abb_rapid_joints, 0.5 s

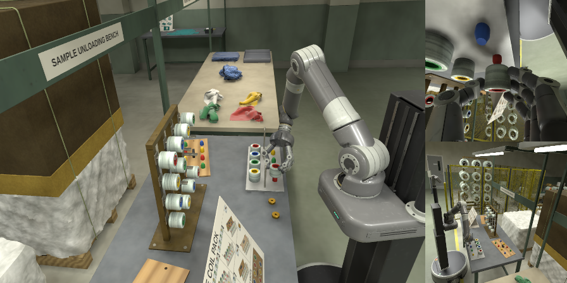R joints 67 45 -19 106 11 92 76, 235 -357 91, 37 61 -70, -84 54 3, 49, tips 0 -34 175, 30 31 177, 0 38 179, -30 29 177. Torso joints 761. Base. Camera 591 766 902, -5 -87 -50, -99 9 -5
MoveAbsJ [66.8,44.8,-18.9,105.9,11.3,92.2,76.3], vmax, fine, tool0;
g_MoveTo 48.7;
Set_thumb [0.0,-34.1,175.3];
Set_index [30.3,31.1,177.4];
Set_middle [0.0,37.9,178.6];
Set_ring [-30.3,28.8,177.0];
Set_torso [760.6];
Set_base [0.0,0.0,0.0];

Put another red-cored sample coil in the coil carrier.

MoveAbsJ [67.2,47.0,-18.6,105.2,12.8,90.9,75.4], vmax, fine, tool0;
g_MoveTo 33.2;
Set_thumb [0.0,-21.9,172.3];
Set_index [30.3,24.2,176.5];
Set_middle [0.0,24.9,175.7];
Set_ring [-30.3,26.7,176.4];
Set_base [0.1,0.0,0.0];
